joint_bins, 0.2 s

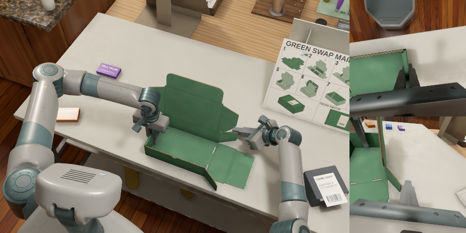R joints 54 25 -48 68 91 -66 124, 758 -70 28, 16 75 -64, 98 -21 0, 0. L joints 83 41 -98 110 80 -80 79, 556 196 16, 0 0 -100, -15 99 0, 9. Torso joints 671. Base. Camera -70 -306 1299, 49 31 -82, 52 -85 -1

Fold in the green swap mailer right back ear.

120 136 134 136 142 119 110 44 128 128 128 128 128 128 128 0 128 128 128 128
